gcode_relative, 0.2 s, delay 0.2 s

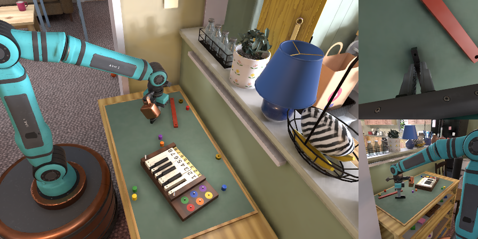R 456 344 40, 0 0 -100, 99 -14 0, 9. Camera 805 -502 863, -19 70 -68, 95 31 5

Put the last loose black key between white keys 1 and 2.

G91 G1 X3.4 Y-6.5 Z6.7 A0.0 B0.0 C2.6 S6.4
